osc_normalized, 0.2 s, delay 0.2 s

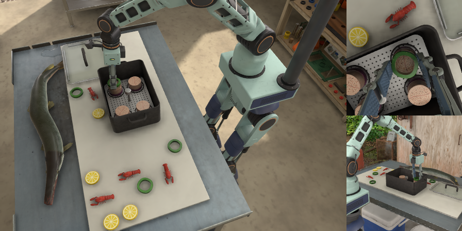R 567 -152 103, 12 -2 -99, -15 -99 0, 51. Base. Camera 609 697 957, -21 -56 -81, -94 33 1

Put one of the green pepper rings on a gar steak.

[0.001, 0.000, -0.009, 0.000, 0.000, 0.000, 0.07, 0.000, 0.000, 0.000]
